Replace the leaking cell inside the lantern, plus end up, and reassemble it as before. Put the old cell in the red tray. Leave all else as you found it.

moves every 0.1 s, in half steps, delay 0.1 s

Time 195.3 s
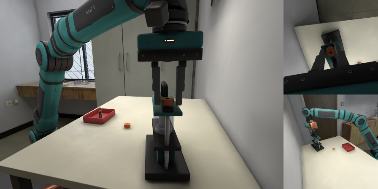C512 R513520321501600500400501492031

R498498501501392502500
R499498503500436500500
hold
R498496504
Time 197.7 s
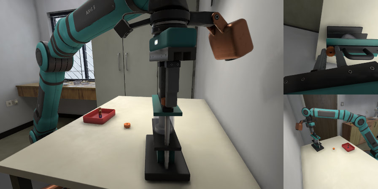C512 R513520321500600500500500600024

R499498503500656500500
R499498503500656500500
R499498503500656500500
R499498503500656500500
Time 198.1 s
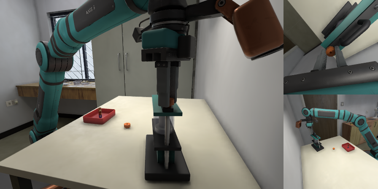C512 R513520321500600500574500567024

R499498503500656500500
R499498503500656500500
R499498503500656500500
R499498503500656500500
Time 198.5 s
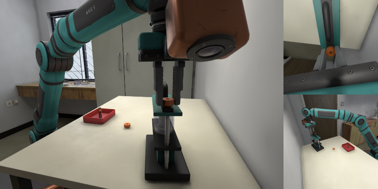C512 R513520321500600500600500500024

R499498503500656500500
R499498503500656500500
R499498503500656500500
R499498503500656500500
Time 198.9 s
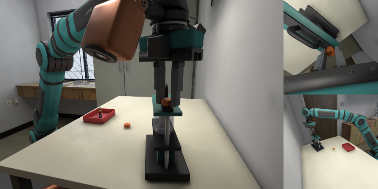C512 R513520321500600500567500426024

R499498503500656500500
R499498503500656500500
R499498503500650500500
R499498503500610500500
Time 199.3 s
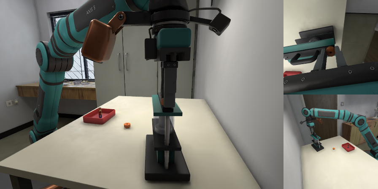C512 R513520321500600500480500402024

R499498503500564500500
hold
hold
hold
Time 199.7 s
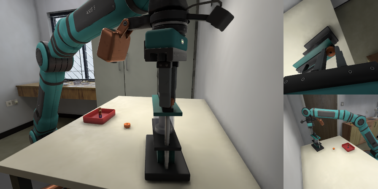C512 R513520321500600500454500411024

hold
R499498503500500500510
R499498503500500500507
hold
hold
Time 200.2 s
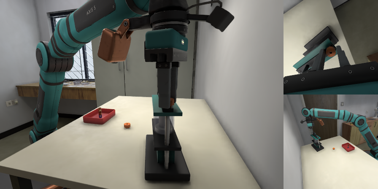C512 R513520321499600500454500411031

R498494504499494498500
R498496504500454500500
R498496504500408500500
R499498503500372500500
R499498503500354500500
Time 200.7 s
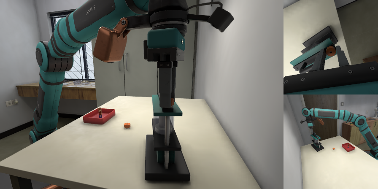C512 R513520321500600500479500402031

R499496503500346500500
R499496503500344500500
R499496503500344500500
R499496503499344498500
